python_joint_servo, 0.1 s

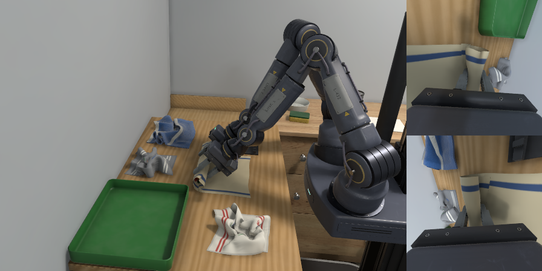R joints -43 49 -24 113 -122 21 53, 542 -50 28, 69 -1 -72, -72 1 -69, 27. L joints -58 58 -49 115 -7 -13 -54, 543 73 29, 69 -1 -72, 72 -1 69, 27. Torso joints 485. Base. Camera 418 1105 706, 10 -88 -46, -99 -13 2
right.servo_j([-0.748, 0.861, -0.419, 1.971, -2.132, 0.371, 0.927])
right.gripper.move(0.027)
left.servo_j([-1.006, 1.012, -0.850, 2.007, -0.115, -0.219, -0.945])
left.gripper.move(0.027)
torso.move(0.485)
base.move(0.000, 0.000, 0.000)

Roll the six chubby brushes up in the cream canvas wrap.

right.servo_j([-0.672, 0.868, -0.306, 2.032, -2.327, 0.583, 1.094])
right.gripper.move(0.024)
left.servo_j([-1.078, 1.109, -0.916, 2.069, -0.028, -0.389, -0.923])
left.gripper.move(0.024)
